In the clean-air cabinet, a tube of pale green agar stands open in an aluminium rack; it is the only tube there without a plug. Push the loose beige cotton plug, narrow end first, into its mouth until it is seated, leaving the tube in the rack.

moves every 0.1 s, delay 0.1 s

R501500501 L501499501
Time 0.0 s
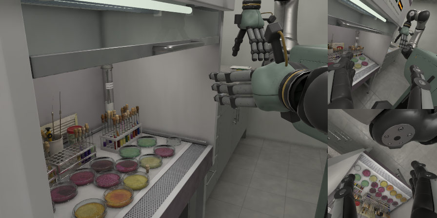C517 R576522482500600499531499405126t500425645i523574647m500574647r477574647e629469537 L547523375493506600596475508126t500576645i523426647m500426647r477426647e636519287

Ri500503499r500503499
Ri500511495r500511495
Ri500517491r500517491
Ri500521487r500521487
Ri500517489r500517489
Ri500511492r500511492
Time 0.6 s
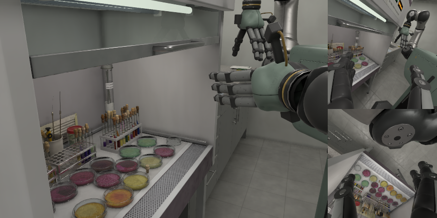C517 R576522482500600499531499405126t500425645i523589639m500574647r477589639e629469537 L547523375493506600596475508126t500576645i523426647m500426647r477426647e636519287

Ri500508494r500508494
hold
R501499501
R504494498496501501500t500504500m500496500
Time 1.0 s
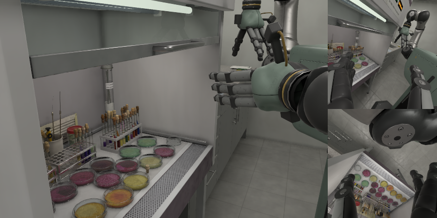C517 R576522482500600499531499405126t500424645i523602629m500574647r477602629e629469537 L547523375493506600596475508126t500576645i523426647m500426647r477426647e636519287

R508486494490503501500t500507500m500493500e511513511
R514478491483502501500t500510500m500490500e521522517
R519470489478499502500t500511500m500490500e519534527
R525467492477494503500t500509500m500490500e505543536
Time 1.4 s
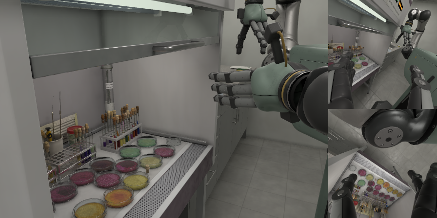C517 R579516479498599485529486405118t500431645i523603629m500566647r477603629e634474541 L547523375493506600596475508126t500576645i523426647m500426647r477426647e636519286

R529465496477490504500t500508499m500490499e487549541
R532465499477486505500t500506499m500489499e466552544
R537466503479482507500t500506500m500489500e453550538
R541467507481479509500t500507500m500489500e441543528
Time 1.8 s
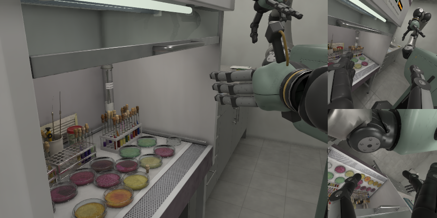C517 R591501475497587452544458421095t500441645i523603629m500553646r477603629e630495558 L548523375493506600597475509126t500576645i523426647m500426647r477426647e636519287

R539470508485478510500t500508500m500489500e441532517
R533475507489479511500t500509500m500488500e449519508
R528479506491481512500t500509500m500488500e456511502
R522485506493482511500t500509500m500488500e461511500
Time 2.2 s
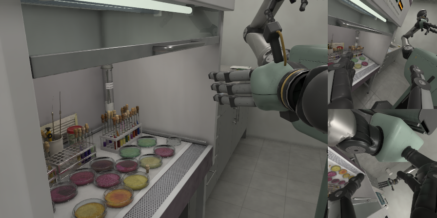C517 R607488478502574433572452449074t500448645i523603629m500540646r477603629e607508567 L547523376493506600596475509126t500576645i523426647m500426647r477426647e635519287

R515490506494483510500t500509500m500488500e466511500
R510495511493483510500t500509500m500490500e468518499
R505507523489482511500t500509500m500495500e468539502
R500517530486483510500t500510500m500496500e469553502
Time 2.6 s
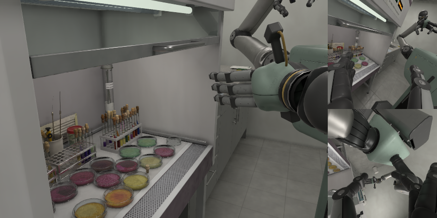C517 R615483481508568427589462475051t500458645i523603629m500527647r477603629e593514567 L547523375493506600596475509126t500576645i523426647m500426647r477426647e636519287

R497519526488489506500t500511499e480542500
R496516518492495503500t500512499e495529500
R498517513493497503500t500504499i500499501m500494499r500499501e499532501
R496520513492498502500m500500501e503544501
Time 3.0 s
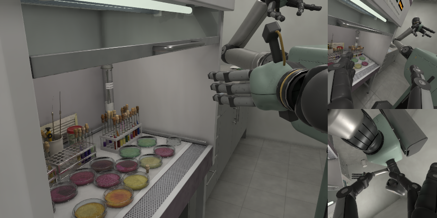C517 R614489491515556419595469496036t500469645i523603629m500523646r477603629e584530567 L547523376493507600596475509126t500576645i523426647m500426647r477426647e636519287

R495519515491498502500t500502500m500501500e507546500
R493523516490498501500t500501500m500499500e509554495
R489531516486499499500t500509498i500498501m500486495r500498501
R487535516483500498500t500501500i500500499m500501500r500500499
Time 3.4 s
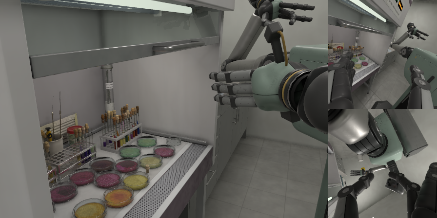C517 R611498497517545412596471503033t500472644i523602630m500522647r477602630e586552566 L547523375493506600596475509126t500576645i523426647m500426647r477426647e636519287

R488534513482502496500i500501499m500503501r500501499
R488532510481503494500t500500501m500508502
R489531508479504492500
R489532507478506489500e592543451
